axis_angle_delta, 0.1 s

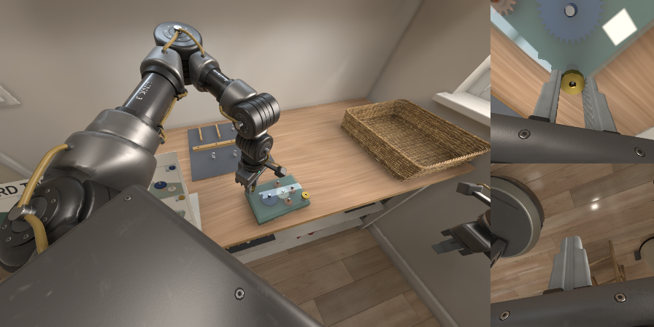R 463 -292 960, 1 0 -100, 69 -73 0, 0. L 389 199 905, 0 1 -100, -100 8 0, 24. Base. Head 33 49. Camera 115 44 1390, 55 36 -75, 55 -83 0

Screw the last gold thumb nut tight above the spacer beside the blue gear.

right position: 0.0 0.0 0.0
left position: 0.0 -0.2 0.0; rotation: -0.01 0.02 -1.00 19.0; gripper: 1.3
base: 0.0 0.0 0.0
